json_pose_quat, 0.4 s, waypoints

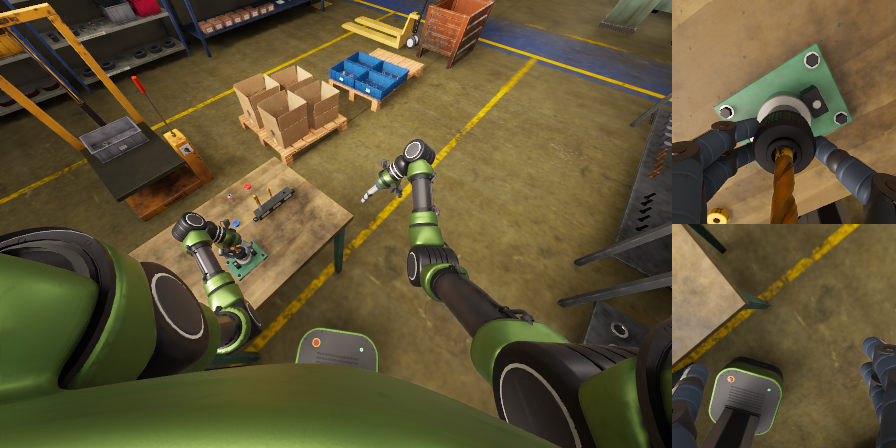R 663 -93 211, 12 5 -99, 38 -92 0, 126, tips 0 -75 146, 12 74 147, -12 74 147. L 400 441 91, 0 0 -100, 33 -94 0, 41, tips 0 31 145, 12 -28 146, -12 -27 146. Camera 101 11 918, 50 7 -86, 14 -99 0
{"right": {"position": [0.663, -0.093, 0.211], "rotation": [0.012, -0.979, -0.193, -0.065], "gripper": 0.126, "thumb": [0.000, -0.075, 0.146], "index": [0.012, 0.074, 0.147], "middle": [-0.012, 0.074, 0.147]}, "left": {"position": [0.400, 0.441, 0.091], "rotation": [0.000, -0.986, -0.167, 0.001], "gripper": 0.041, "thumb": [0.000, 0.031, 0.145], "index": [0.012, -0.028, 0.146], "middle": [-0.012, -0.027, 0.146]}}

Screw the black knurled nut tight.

{"left": {"position": [0.402, 0.441, 0.091], "rotation": [0.000, -0.917, -0.399, -0.002], "gripper": 0.047, "thumb": [0.000, 0.034, 0.145], "index": [0.012, -0.031, 0.147], "middle": [-0.012, -0.031, 0.147]}}
